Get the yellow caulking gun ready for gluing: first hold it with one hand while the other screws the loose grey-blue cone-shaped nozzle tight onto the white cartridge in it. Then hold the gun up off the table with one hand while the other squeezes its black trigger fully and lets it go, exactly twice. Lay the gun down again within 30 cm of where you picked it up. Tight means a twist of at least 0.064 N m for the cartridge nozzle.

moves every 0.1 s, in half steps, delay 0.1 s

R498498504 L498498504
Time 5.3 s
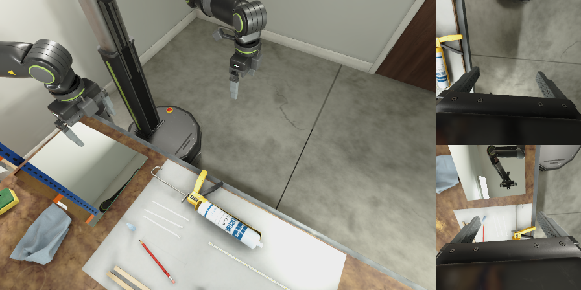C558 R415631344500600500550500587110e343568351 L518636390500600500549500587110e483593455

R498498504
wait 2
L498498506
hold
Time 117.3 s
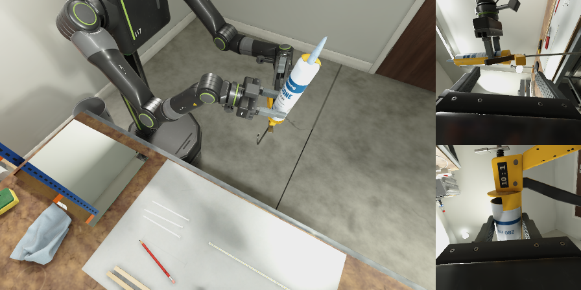C558 R546626358597512478523490597050e438666388 L549644395475485404501599484108e505661493

R501486478482516495500 L501494484503488514500
R501488490 L501494492501492508500
R498492498498502498500
hold
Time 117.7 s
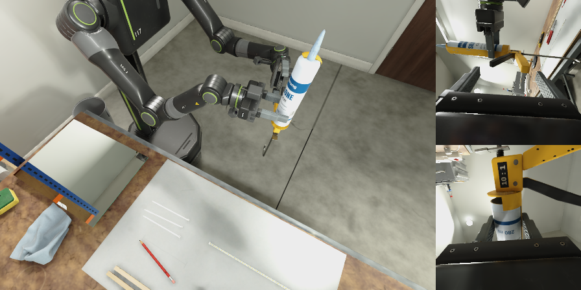C558 R547625354595506468532499595050e440665390 L550643392485486402493599486108e501663492

hold
R498494504
hold
L496496504
L494496506
L494496506
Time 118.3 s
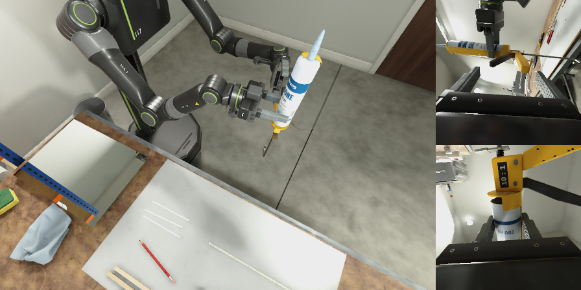C558 R547625354595506468532499595050e440666390 L550643392485486402493599486108e501663492

hold
hold
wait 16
L495496482502502502500
L492496461502502504500
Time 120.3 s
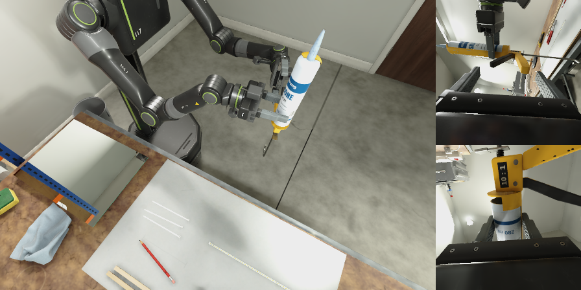C558 R547625354595506468532499595050e440666390 L549643391485486402492599487108e501663491

L489494451
L489494449500500502500
L487490451
L489490455
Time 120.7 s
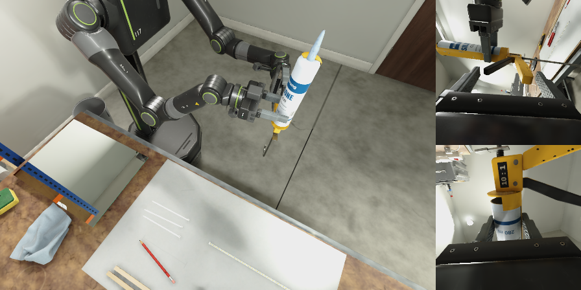C558 R547625354595506468532499595050e440666390 L547642379484486402491599487108e502657482

L490492463
L494492476
L495494490
hold
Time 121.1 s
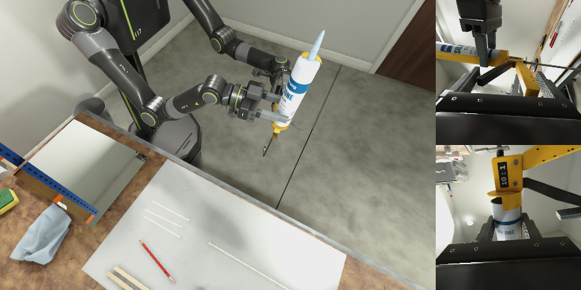C558 R547625354595506468532499595050e440666390 L547641372484486402491599487108e502653478

hold
L496496506500500500481
hold
hold
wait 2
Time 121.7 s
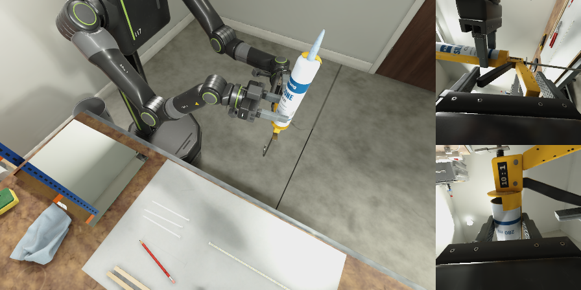C558 R547625354595506468532499595050e440666390 L546641373484486402491599487103e502653478

hold
L498498504500500500490
L498500504502500500490
L496498502502500500490
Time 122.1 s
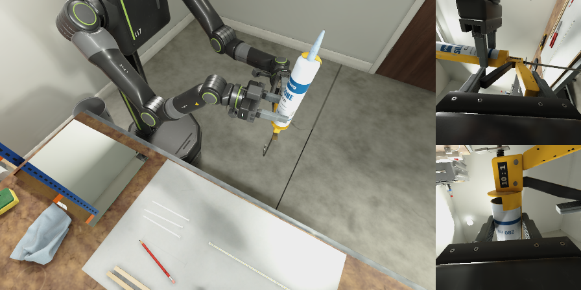C558 R547625354595506468532499595050e440665390 L546641373484485402490599487085e502653478

L496500502500500500490
L496500502500500500490
L496502502500500500490
L496502502500500500490
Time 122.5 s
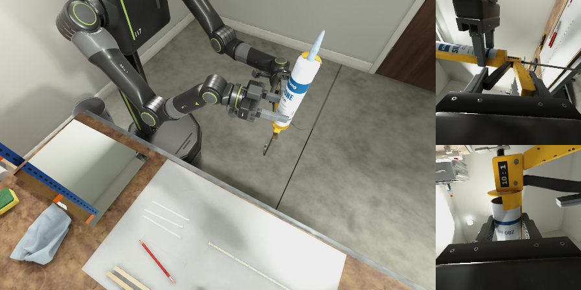C558 R547625354595506468532499595050e440665390 L547642373485486402490599487076e502653478

L496502502500500498490
L496500502500500498490
L494502502500500500490
L494502502500500500490
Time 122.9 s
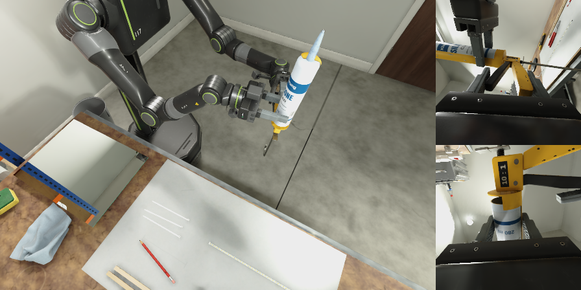C558 R547625354595506468532499595050e440666390 L547644373485486402491599487070e502653478

L496502502502500500490
L496500502502500500490
L496502502500500500490
L496502502500500498490
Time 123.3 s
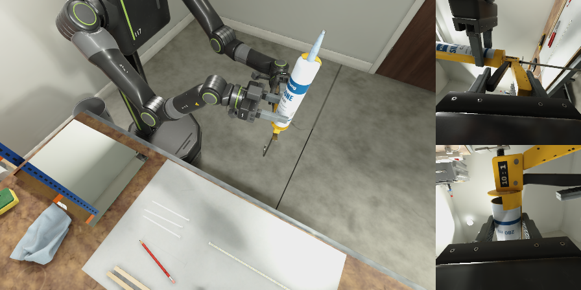C558 R547625353595506468532499595050e440666390 L546644372485486402490599487066e502653478

L496502502502500498490
L496500502502500500490
L496502502502500500490
L496502502502500498490
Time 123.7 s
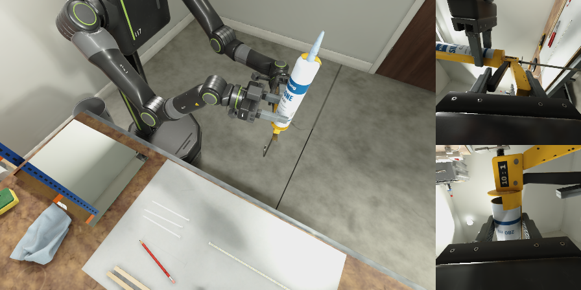C558 R547625353594506468532499595050e440666390 L546645372485485402490599487063e501653478

hold
hold
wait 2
L496502502
hold
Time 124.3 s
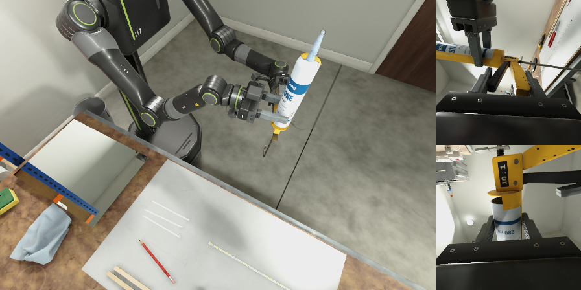C558 R547625353595506468532500595050e440666390 L546645372485485402491599486061e501653478

L496502502502500500490
L496502504
L496502504
L496502502502502498490
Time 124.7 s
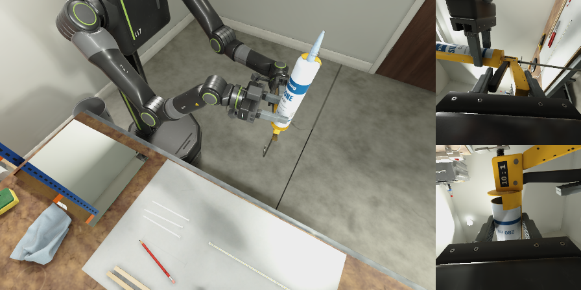C558 R547625353594507468532500595050e440666390 L546646372485485402490599486059e501653478

L496502502502502498490
L496502504502500500490
L496502504502500500490
L496500502502500500490
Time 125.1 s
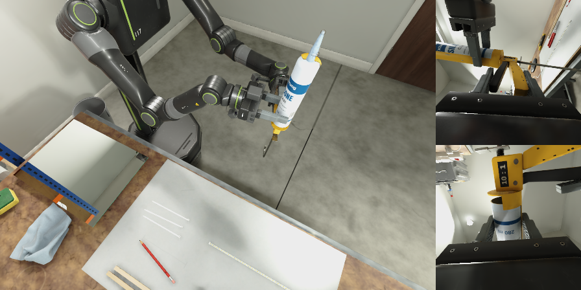C558 R547625353594507468532500595050e440666390 L546646372484485402490599486056e502653477

L496500502502500498490
L496500502502500498490
hold
L496500504
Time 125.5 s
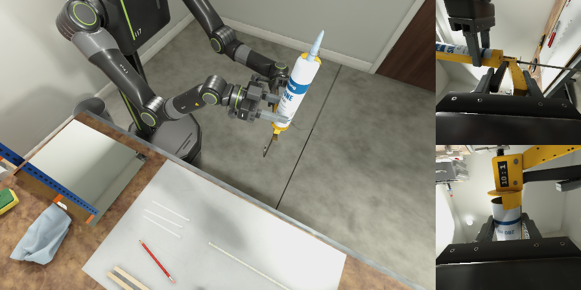C558 R547625353595506468532500595050e440666390 L546646372484485402491599486053e502653477

hold
L496500504502500500500
hold
hold
hold
L496500502502500500490
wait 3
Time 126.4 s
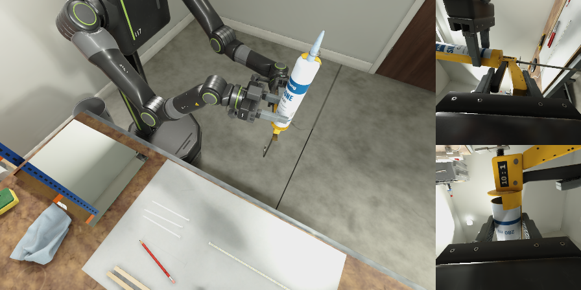C558 R547625353594507468532500595050e440666390 L546647372484485402490599486051e502653477

L496500504502500500490
L496500504502500500490
L498498504502500500490
L498498502502500500490
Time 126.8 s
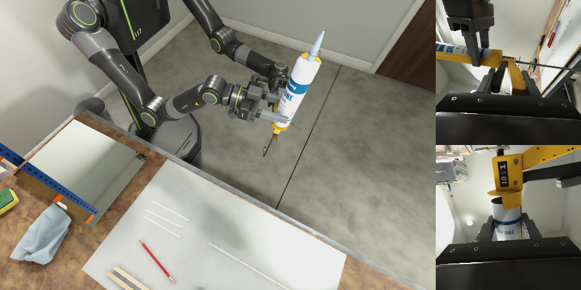C558 R547625353595507468532499595050e440666390 L546647372484485402490599486048e501653477

L498498502502500500490
L496498504502500500490
L496498504502500500490
hold
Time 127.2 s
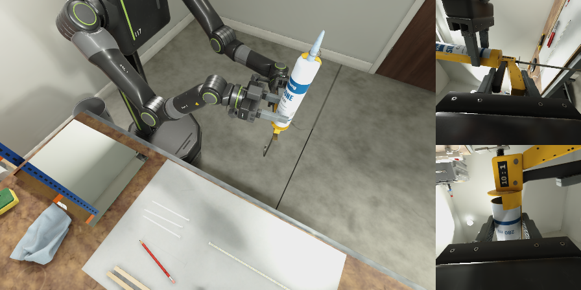C558 R547625353595507468532499595050e440666390 L546647372484485402490599487047e502653477

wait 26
L496498502502500500511
hold
hold
hold
hold
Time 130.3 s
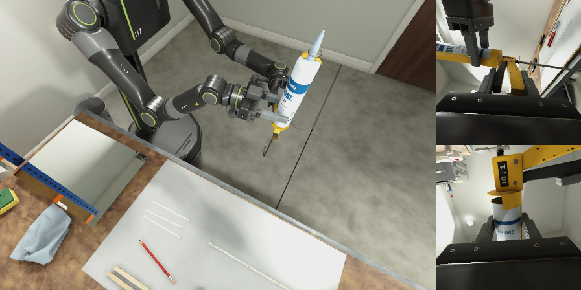C558 R547625353595507468532499595050e440666390 L546647372485485402490599486046e501653477

hold
L498500506502500500510
L498498506
L499494508500500500511
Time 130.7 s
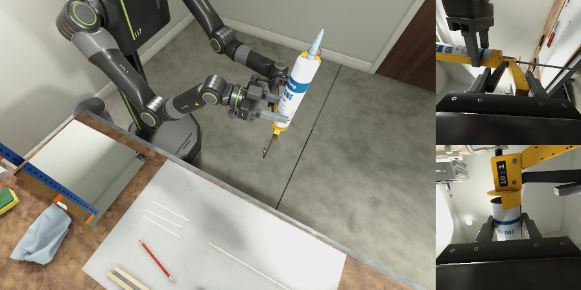C558 R547625354595507468532500595050e440666390 L546646372484486402490599487070e502653477

L499488508
L499486508500500500512
L499486510
L499486510500500500511
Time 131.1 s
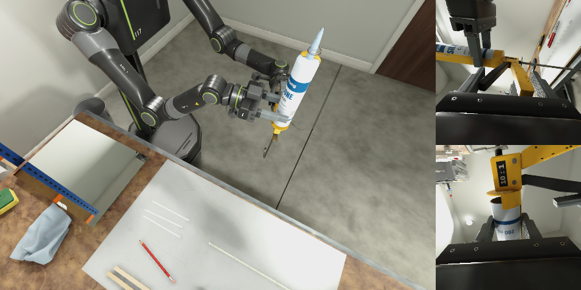C558 R547625354595506468532500595050e440666390 L546644372484486402491599488094e502652477

L497486508
L497486508
L497486508
hold
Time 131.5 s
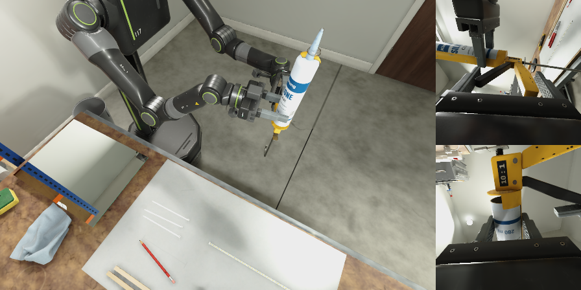C558 R547625354595506468532499595050e440666390 L547642373484487402490599488105e502653478

hold
L496498504498500500484
hold
L496496504500500500500
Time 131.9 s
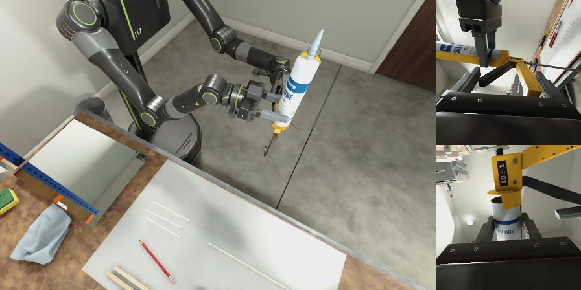C558 R547625354595506468532499595050e440666390 L547641373484486402490599487105e502653478

hold
hold
hold
L498496502500500500490
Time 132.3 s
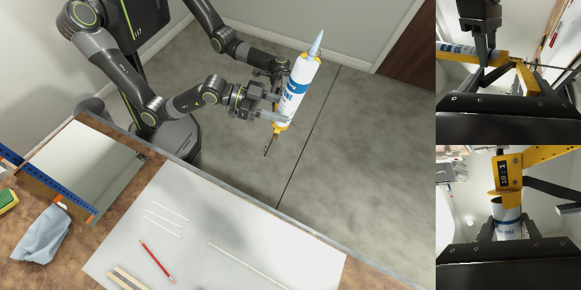C558 R547625354595506468532498595050e440666390 L547641373484486402490599487091e502653478

L496496502500500500490
L496496502500500498490
L496500502500500498490
L496502502502500500490
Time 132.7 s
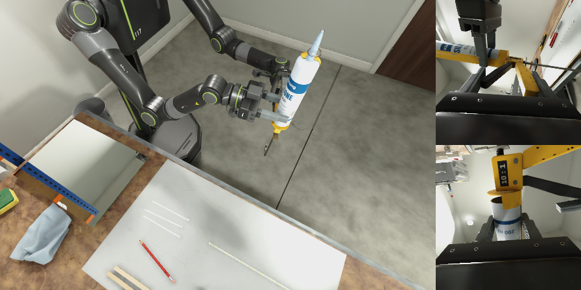C558 R547625354595506468532498595050e440666390 L547641373484485402491599487086e502653478

L496502502
L496502502502500500490
L496504502502500500490
L496502502500500498490
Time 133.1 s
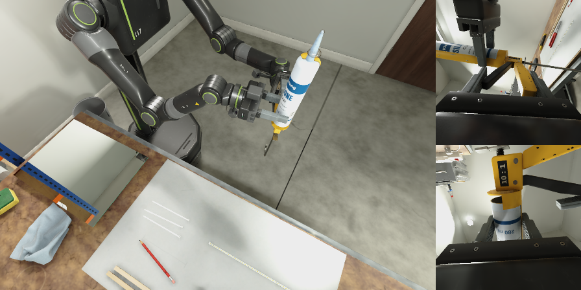C558 R547625353594506468532498595050e440666390 L547643373484486402490599487080e502653478

L496504502502500498490
L496504502502500500490
L496504502502500500490
L496502502502500500490
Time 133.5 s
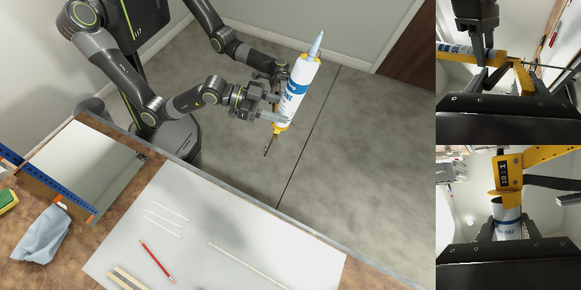C558 R547625353594506468532499595050e440666390 L546643372484485402490599486076e502653478

L496502502502500500490
L496504502502500500490
L496504502502500498490
L496504502504500498490
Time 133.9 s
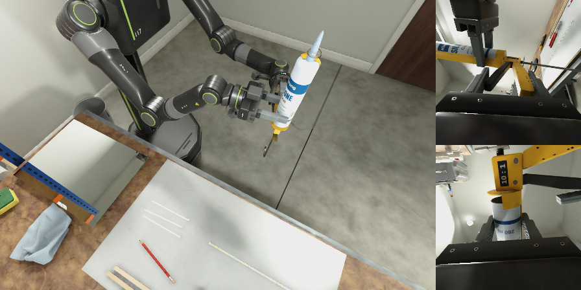C558 R547625353594507468532500595050e440666390 L546644372485484402490599486072e502653478

L496504502504500500490
L496504502504500500490
hold
L498504502502500498490
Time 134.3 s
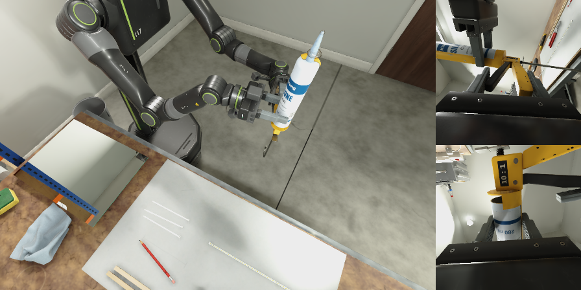C558 R547625353594507468532500595050e440666390 L546645372485485402490599486070e502653478

L498504502502500498490
L496504504504500500490
L496504504504500500490
L496502504504500500490
